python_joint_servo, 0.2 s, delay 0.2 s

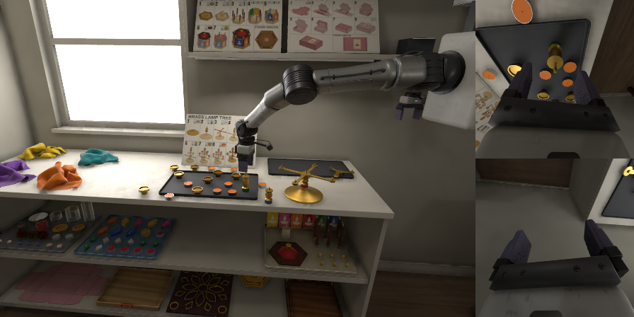R joints 75 40 -82 116 79 -94 75, 454 -149 306, 0 0 -100, 1 100 0, 94. L joints 70 79 -111 65 107 -52 40, 365 711 129, 0 -1 -100, -86 51 0, 72. Torso joints 580. Base. Camera -707 966 570, 92 -19 -35, -19 -98 1
right.servo_j([1.314, 0.705, -1.428, 2.023, 1.385, -1.635, 1.307])
right.gripper.move(0.094)
left.servo_j([1.228, 1.386, -1.942, 1.133, 1.861, -0.912, 0.695])
left.gripper.move(0.072)
torso.move(0.580)
base.move(0.000, 0.000, 0.000)

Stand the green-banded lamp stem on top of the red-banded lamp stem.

left.servo_j([1.213, 1.377, -1.944, 1.126, 1.867, -0.896, 0.692])
left.gripper.move(0.052)
